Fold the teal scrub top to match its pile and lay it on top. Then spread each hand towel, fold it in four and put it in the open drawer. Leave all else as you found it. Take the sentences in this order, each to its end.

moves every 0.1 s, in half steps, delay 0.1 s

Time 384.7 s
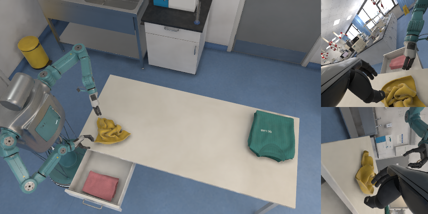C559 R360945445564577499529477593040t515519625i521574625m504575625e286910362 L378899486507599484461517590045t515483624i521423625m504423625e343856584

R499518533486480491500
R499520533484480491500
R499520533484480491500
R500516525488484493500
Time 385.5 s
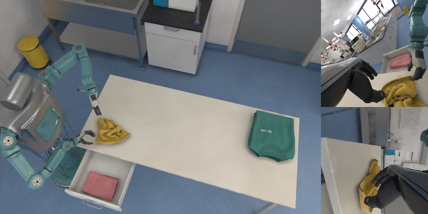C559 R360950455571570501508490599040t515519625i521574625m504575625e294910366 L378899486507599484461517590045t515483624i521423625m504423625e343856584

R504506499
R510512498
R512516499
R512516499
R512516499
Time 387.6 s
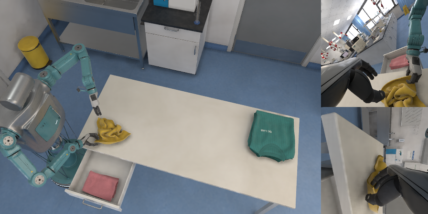C559 R367959455571570501508490599023t515528625i521567625m504567625e296911369 L378899486507599484461517590045t515483624i521423625m504423625e343856584

Rt500505500i500495500m500495500
Rt500505500i500495500m500495500
Rt500505500i500495500m500495500
Rt500505500i500495500m500495500
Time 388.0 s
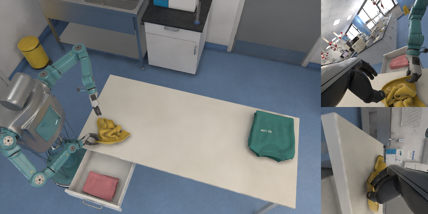C559 R367959455571570501508490599013t516533625i521561625m504561625e296911369 L378899486507599484461517590045t515483624i521423625m504423625e343856584

Rt500506500i500495500m500495500
Rt500506500i500495500m500495500
Rt500506500i500494500m500495500
Rt500507500i500494500m500494500
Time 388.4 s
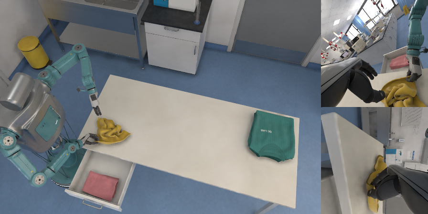C559 R367959455571570501508490599002t515539626i521556626m504555626e296911369 L378899486507599484461517590045t515483624i521423625m504423625e343856584

Rt500508499i500492499m500494499
Rt500504499i500491498m500493499
Rt500514496i499490497m500495497
Rt502529490i498482493m501491495
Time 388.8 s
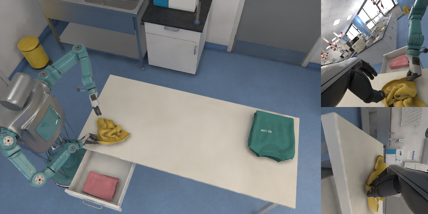C559 R367959455571570501508490599002t515537627i522553627m504553627e296911369 L378899486507599484461517590045t515483624i521423625m504423625e343856584

Rt504542481i497476488m501487492
Rt504545478i495473486m501485491
Ri493474487
Ri496472486
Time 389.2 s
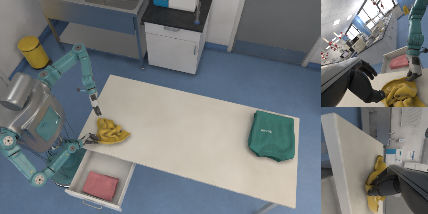C559 R367959455571570501508490599000t516540626i522554627m509553626e296911369 L378899486507599484461517590045t515483624i521423625m504423625e343856584

R500500502m496486492
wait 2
R500500502
hold
R501500504
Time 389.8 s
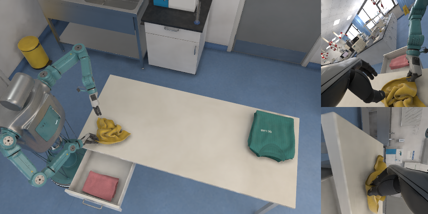C559 R367959455571570501508490599000t516540626i522554627m509553626e296911370 L378899486507599484461517590045t515483624i521423625m504423625e343856584

hold
hold
R500500502
hold
hold
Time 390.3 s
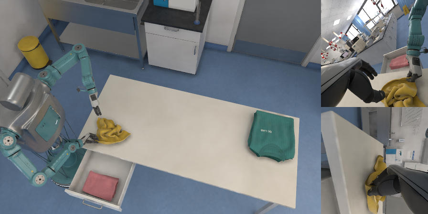C559 R367959456571570501508490599000t516540626i522554627m509553626e296912370 L378899486507599484461517590045t515483624i521423625m504423625e343856584

hold
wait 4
R504486501503502505500 L506502515497494503500
R507470503507504511500 L511506530493490506500
R507460504507504513500 L513508540490488509500
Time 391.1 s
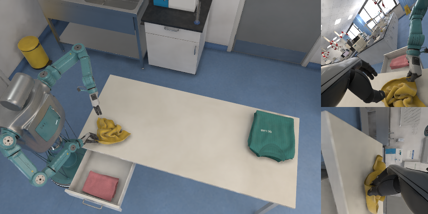C559 R367957456569572502509488599000t516540626i522554627m509553626e297911370 L379899488506598483458518589045t515483624i521423625m504423625e342856585

R507458503507504513500 L513508540490488509500
R509458502507506513500 L514508536490486509500
R509456502507506513500 L514508534492486508500
R509456502507504513500 L512508536491488506500
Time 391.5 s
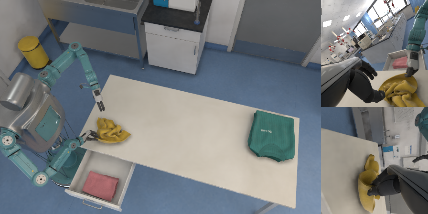C559 R369947457562579504515484598000t516540626i522554627m509553626e303905368 L382901496501597475448522582045t515483624i521423625m504423625e334858591

R509454502507504513500e529464491 L512508536491488506500
R511452502507504513500e527464494 L513508532490488509500
R511452502507506513500e524470497 L513508530490488509500
R511452502511510512500 L513510530492486508500
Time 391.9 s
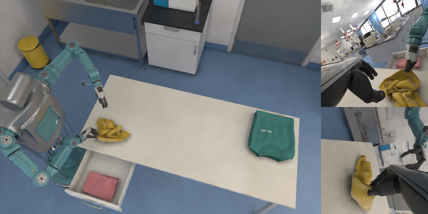C559 R371938457554584506520481596000t516540626i522554627m509553626e308898367 L385903503499595468439524576045t515483624i521423625m504423625e328858594

R511450502512514509500 L511510528492486508500
R511448502512516509500 L510508526490488509500
R513446501512516509500 L512508524490488509500
R513444501514518509500 L511510522492488508500
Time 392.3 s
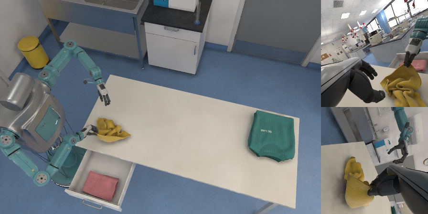C559 R373927457549587508531474591000t516540626i522554627m509553626e310896367 L387904508496592461431526568045t515483624i521423625m504423625e324859596

R513442501514518509500 L511510520491486506500
R513442501512516507500 L510508518491486506500
R515440501512516507500 L512508516490488509500
R515440501514518509500 L511510514488490511500
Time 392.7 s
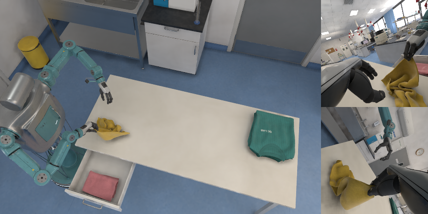C559 R375914458545589511544468584000t515540626i522554627m509553626e313894368 L389906512495589455424526559045t515483624i521423625m504423625e322859596

R513440501514518509500 L511510512486492511500
R512440499512516509500 L511510512487494513500
R512438499512516509500 L510510510487496513500
R512440499514518507500 L510512510487496513500
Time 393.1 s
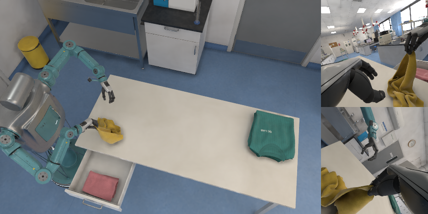C559 R378902458540591515556463574000t515540626i522553627m509553626e316891370 L391908514489583446419524553045t515483624i521423625m504423625e322859596

R510440500514518507500 L510512510487494513500
R508440498510516506500 L511510512487494513500
R507438496507516503500 L511510512487494513500
R505438497506516501500e520468508 L510512510487494513500
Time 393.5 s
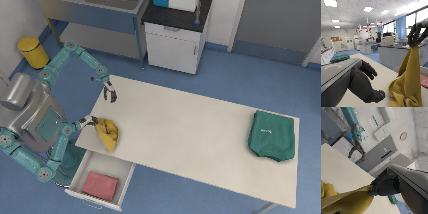C559 R379889458538591517566460564000t515540626i522553627m509553626e320886373 L393910516484576437414521547045t515483624i521423625m504423625e324860596

R507436494508518498500 L510512508486494511500
R507436494508518498500 L510512508486496511500
R504438493506516501500 L510512508487496513500
R503454495504512501500 L510508506490496510500
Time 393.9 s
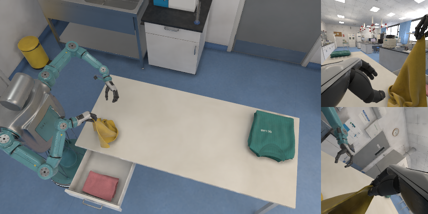C559 R381876456541590517573457553000t515540626i522553627m509553626e324880375 L395912518479568429411517542045t515483624i521423625m504423625e326861595

R503468495504508499500 L505506503493496506500
R503478495502506500500 L502504501495498503500
R501478496502506500500 L504504501495498505500
R501478498502506501500 L504504501495498505500
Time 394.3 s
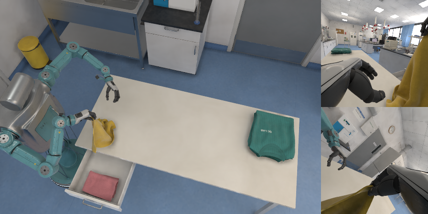C559 R381870455542589516576456548000t515540626i522553627m509553626e326877376 L396913518478564426410515540045t515483624i521423625m504423625e327861594

R501476498502506501500 L505506503495498505500e503510497
R501470496504508499500 L503506503493498506500e501518498
R501466496504508499500 L505508505492496508500
R503466493504510499500 L507510504492496508500
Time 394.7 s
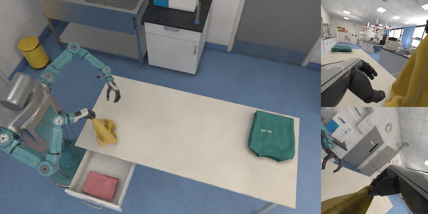C559 R381864455542589516578455544000t515540626i522553627m509553626e327873377 L397914518477559423408513538045t515483624i521423625m504423625e327864594

R503458493504512501500 L507510504490496509500
R502448489506514501500 L510510506488496511500
R502444489506516501500 L510512506487494513500
R502446489506516501500e507452503 L511512504485494514500
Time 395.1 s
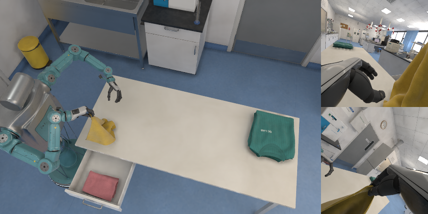C559 R382854453543589516582454534000t514540626i522553626m509553626e330867379 L399916519475551418406509534045t515483624i521423625m504423625e328870593

R500448490506516499500e503440493 L509514502485494514500
R499450488503514495500e498442490 L511514502486494511500
R499452488501510496500e500458498 L508514500487494513500e498540490
R499452488501510496500e498458499 L510512500487494513500e497542488
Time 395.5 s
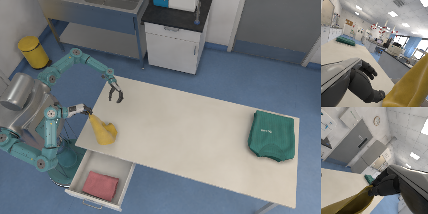C559 R382845450546587514584451525000t514540626i522553626m509553626e330858378 L401918519474541412405504530045t515483624i521423625m504423625e328875592

R499454486501510496500e492452494 L506512501490496510500e498528492
R498454484501510494500e490452492 Le499512496
R496454484501510494500e493462496
R496456484501510496500
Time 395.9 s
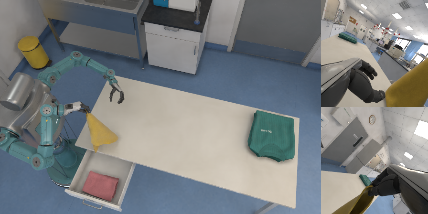C559 R382834447551585511583448518000t514540626i522553626m509553626e328846377 L402919519474534410404500528045t515483624i521423625m504423625e327881590

R498458484501510496500
R498460482501510496500
R497460480501512496500
R497460480501512496500
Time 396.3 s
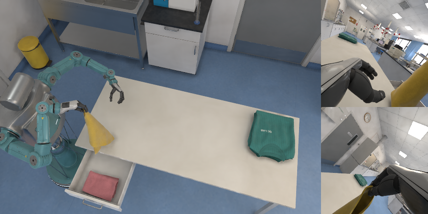C559 R382825443554584507583445512000t514540626i522553626m509553626e327841378 L402919519474534410404500528045t515483624i521423625m504423625e327881590

R496464481501510496500
R496466481501510494500
R496476484501508496500
R499488494
